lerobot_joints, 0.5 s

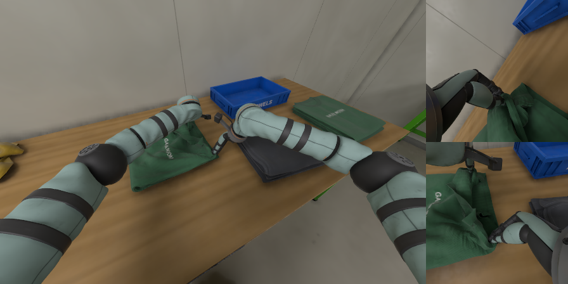R joints 86 44 -60 91 98 -80 114, 590 -5 44, -30 59 -75, 87 -15 -47, 0, tips 11 40 104, 18 38 104, 1 45 107. L joints 93 25 -60 47 45 -81 88, 795 134 47, 25 22 -94, -91 -28 -31, 0, tips 11 -31 105, 18 -42 106, 5 -43 106. Torso joints 134. Base. Head 0 28. Camera 233 0 442, 72 0 -70, 0 -100 0
{"right_j1.pos": 85.8, "right_j2.pos": 43.9, "right_j3.pos": -59.6, "right_j4.pos": 91.1, "right_j5.pos": 97.7, "right_j6.pos": -80.1, "right_j7.pos": 113.5, "right_grip.pos": 0, "right_thumb_x.pos": 10.8, "right_thumb_y.pos": 40.2, "right_thumb_z.pos": 104.3, "right_index_x.pos": 17.9, "right_index_y.pos": 38.2, "right_index_z.pos": 104.1, "right_middle_x.pos": 1.2, "right_middle_y.pos": 45.3, "right_middle_z.pos": 107.4, "left_j1.pos": 92.8, "left_j2.pos": 24.6, "left_j3.pos": -60.3, "left_j4.pos": 46.7, "left_j5.pos": 44.9, "left_j6.pos": -81.5, "left_j7.pos": 88.5, "left_grip.pos": 0, "left_thumb_x.pos": 11.4, "left_thumb_y.pos": -31.2, "left_thumb_z.pos": 105.2, "left_index_x.pos": 17.9, "left_index_y.pos": -42.2, "left_index_z.pos": 105.5, "left_middle_x.pos": 4.6, "left_middle_y.pos": -43.1, "left_middle_z.pos": 105.7, "t1.pos": 133.6, "forward.pos": 0.0, "left.pos": 0.0, "turn_left.pos": 0.0, "pan.pos": 0.1, "tilt.pos": 27.9}

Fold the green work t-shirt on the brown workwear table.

{"right_j1.pos": 85.3, "right_j2.pos": 44.0, "right_j3.pos": -59.4, "right_j4.pos": 90.7, "right_j5.pos": 97.6, "right_j6.pos": -79.7, "right_j7.pos": 112.7, "right_grip.pos": 0, "right_thumb_x.pos": 16.3, "right_thumb_y.pos": 65.2, "right_thumb_z.pos": 91.3, "right_index_x.pos": 15.4, "right_index_y.pos": 24.1, "right_index_z.pos": 96.1, "right_middle_x.pos": 4.4, "right_middle_y.pos": 32.2, "right_middle_z.pos": 100.4, "left_j1.pos": 92.9, "left_j2.pos": 24.2, "left_j3.pos": -60.3, "left_j4.pos": 45.7, "left_j5.pos": 45.1, "left_j6.pos": -81.0, "left_j7.pos": 87.9, "left_grip.pos": 0, "left_thumb_x.pos": 15.8, "left_thumb_y.pos": -59.6, "left_thumb_z.pos": 90.9, "left_index_x.pos": 15.5, "left_index_y.pos": -24.1, "left_index_z.pos": 95.7, "left_middle_x.pos": 3.9, "left_middle_y.pos": -33.7, "left_middle_z.pos": 99.8, "t1.pos": 133.7, "forward.pos": 0.0, "left.pos": 0.0, "turn_left.pos": 0.0, "pan.pos": 0.1, "tilt.pos": 28.0}
